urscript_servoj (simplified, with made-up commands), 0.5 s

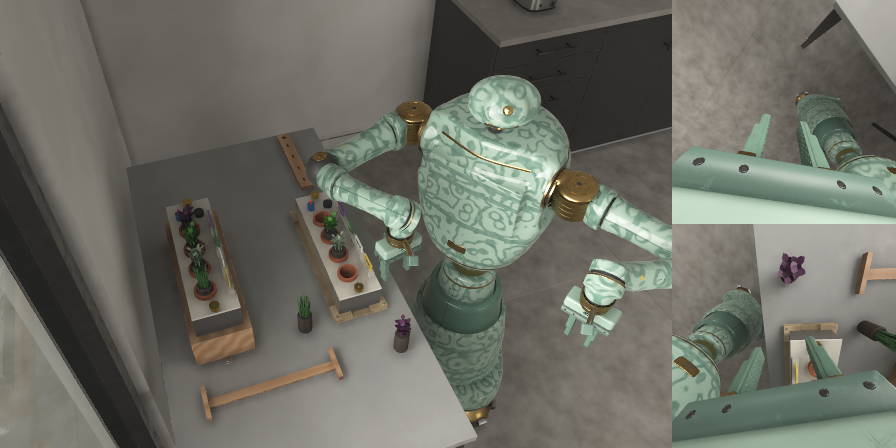R joints 92 21 -79 108 -134 124 -27, 408 -46 205, 0 0 -100, 94 -35 0, 58. L joints 82 90 -62 126 144 -128 -100, 330 409 242, -1 0 -100, -5 -100 0, 38. Torso joints 351. Base. Camera 1297 459 1438, -54 -43 -72, -62 78 0
right: servoj([1.6093, 0.3678, -1.3862, 1.8793, -2.3436, 2.1729, -0.4643])
right: rq_move(120)
left: servoj([1.4357, 1.5636, -1.0744, 2.1954, 2.5186, -2.2358, -1.7457])
left: rq_move(168)
set_torso([0.351])
set_base([0.000, 0.000, 0.0000])

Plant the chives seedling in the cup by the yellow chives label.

right: servoj([1.6080, 0.3725, -1.3855, 1.8816, -2.3434, 2.1713, -0.4658])
left: servoj([1.4369, 1.5586, -1.0734, 2.1969, 2.5219, -2.2411, -1.7363])
set_base([-0.007, 0.082, 0.1272])
